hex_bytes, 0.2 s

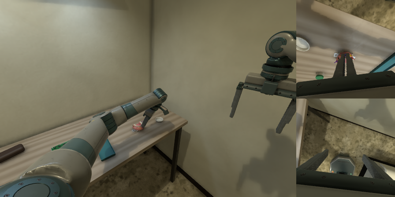R 385 295 400, 0 100 0, 76 0 -65, 128. L -30 571 733, -37 92 16, -42 -1 -91, 6. Camera 625, 0 45 89, 100 0 0

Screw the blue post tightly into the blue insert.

8008008008008008000008018078138077FF2FCEFC
